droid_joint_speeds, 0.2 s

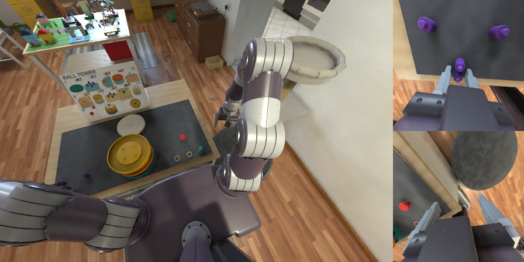R joints 24 15 26 115 0 23 0, 345 -315 922, 0 0 -100, -41 -91 0, 94. L joints 58 43 30 84 1 24 -65, 281 533 806, 0 -1 -100, -10 -99 1, 35. Torso joints 709. Base. Camera 5 -22 1569, 48 -17 -86, -34 -94 0

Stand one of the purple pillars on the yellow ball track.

[0.00, 0.00, 0.00, 0.00, 0.00, 0.00, 0.00, 0.00, 0.00, 0.01, 0.00, -0.01, -0.01, 0.01, 0.01, 1.00, 0.000, 0.000, 0.000, 0.00]
